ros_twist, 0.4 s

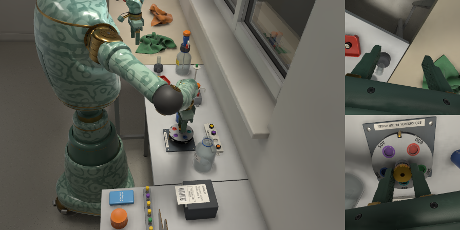R 342 -332 84, 1 0 -100, 12 99 1, 28. L 320 278 196, 0 1 -100, 0 100 1, 70. Camera -139 -1187 1004, 34 67 -66, 92 -38 8

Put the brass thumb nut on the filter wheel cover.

right_twist: {linear: {x: 0.001, y: -0.001, z: 0.000}, angular: {x: 0.02, y: 0.01, z: -2.07}}
right_gripper: {position: 0.000}
left_twist: {linear: {x: 0.000, y: 0.000, z: 0.000}, angular: {x: 0.00, y: 0.00, z: 0.00}}
left_gripper: {position: 0.070}
